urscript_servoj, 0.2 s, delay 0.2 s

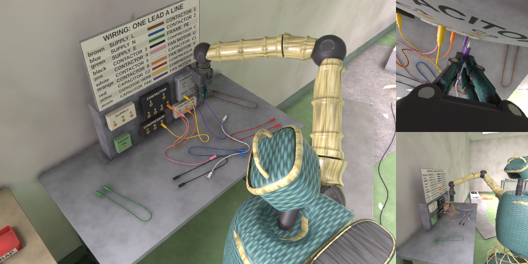R joints 140 37 37 96 -54 -70 30, 781 -278 166, 6 1 -100, 9 -100 0, 10. Torso joints 458. Base. Camera -189 483 1193, 55 -42 -72, -61 -79 0
servoj([2.4447, 0.6502, 0.6524, 1.6711, -0.9430, -1.2266, 0.5245])
rq_move(231)
set_torso([0.458])
set_base([0.000, 0.000, 0.0000])

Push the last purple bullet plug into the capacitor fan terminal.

servoj([2.4222, 0.6421, 0.6691, 1.6436, -0.9465, -1.2335, 0.5203])
rq_move(255)
set_base([0.000, 0.000, 0.0001])
